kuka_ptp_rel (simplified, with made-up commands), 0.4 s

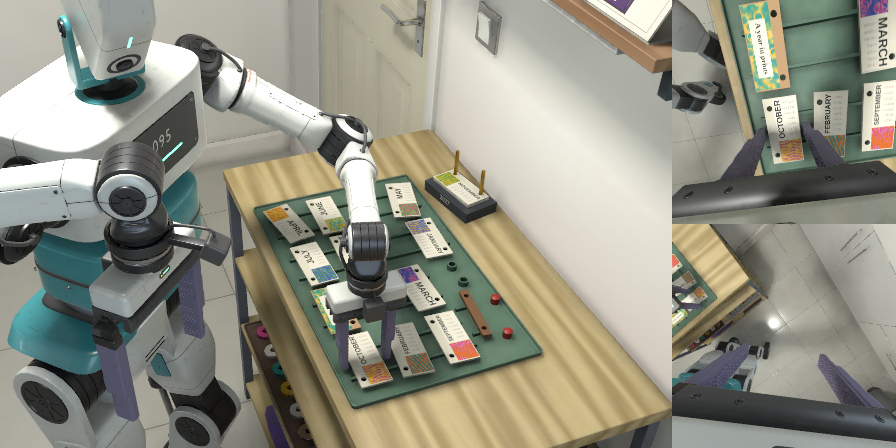R joints -12 127 32 104 -51 95 -150, 372 -347 405, 0 0 -100, 0 -100 0, 128. L joints 55 26 -72 95 -121 93 16, 444 105 24, 1 0 -100, 72 69 0, 68. Torso joints 392. Base. Camera 837 -898 1149, -32 72 -61, 91 41 0

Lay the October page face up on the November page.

L: PTP_REL {A1 0.19, A2 0.03, A3 0.10, A4 0.18, A5 0.20, A6 0.25, A7 0.09}
L: GRIP(52.1)
